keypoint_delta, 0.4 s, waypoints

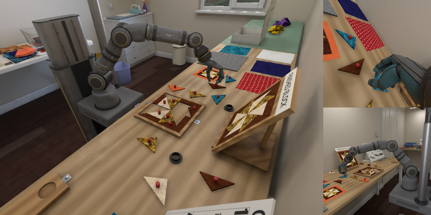R 238 398 732, 0 100 -1, 95 -1 -32, 24, tips 13 21 104, 18 58 105, 3 58 106. Base. Camera 462, -3 60 80, 100 5 0

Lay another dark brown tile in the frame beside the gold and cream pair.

R529523541504500498497500504t500500500i500500500m500501500 B500500500
